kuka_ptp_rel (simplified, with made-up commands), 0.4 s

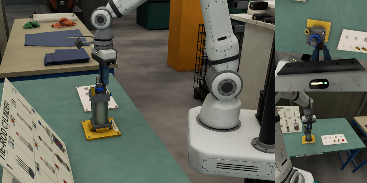R joints -5 9 115 1 56 147, 487 44 186, 0 1 -100, 62 -79 -1, 13. Torso joints 474. Base. Camera 229 1040 573, 12 -91 -39, -99 -14 1

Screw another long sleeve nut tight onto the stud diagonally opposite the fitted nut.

PTP_REL {A1 -0.05, A2 0.17, A3 -0.22, A4 0.04, A5 0.24, A6 0.48}
GRIP(27.6)
